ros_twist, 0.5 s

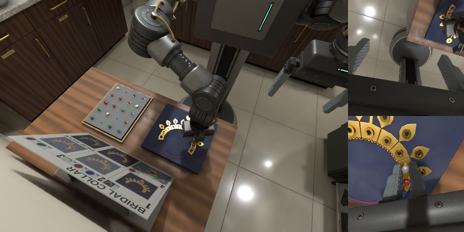R 529 -15 39, 0 0 -100, -44 90 0, 12. L 501 181 381, 0 0 -100, 0 -100 0, 110. Base. Camera 826 -6 679, -49 -17 -85, -37 93 3

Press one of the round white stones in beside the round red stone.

right_twist: {linear: {x: 0.000, y: 0.000, z: 0.002}, angular: {x: 0.00, y: 0.00, z: 0.00}}
right_gripper: {position: 0.027}
left_twist: {linear: {x: 0.000, y: 0.000, z: 0.000}, angular: {x: 0.00, y: 0.00, z: 0.00}}
left_gripper: {position: 0.110}
cmd_vel: {linear: {x: 0.000, y: 0.000}, angular: {z: 0.000}}
